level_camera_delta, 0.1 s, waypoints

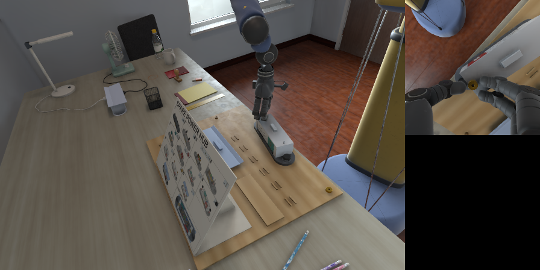R 181 624 817, -1 100 -5, -45 -5 -89, 24, tips 0 -24 159, 15 23 160, -15 22 160. Camera 707, -9 65 76, 99 13 0

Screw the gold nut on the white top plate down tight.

R499500500499430501501t500500500i500500500m500500499
